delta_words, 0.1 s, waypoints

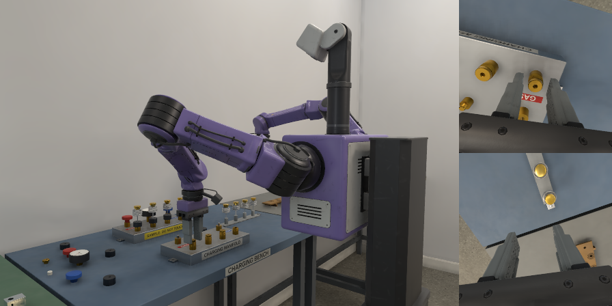R 153 167 1578, 0 100 0, -63 0 78, 50. L -114 334 1051, 0 100 0, -61 0 -79, 35. Base. Camera 405, 0 6 100, 100 0 0

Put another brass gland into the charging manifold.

R right 0 L right 0 tipaway 0 open 15
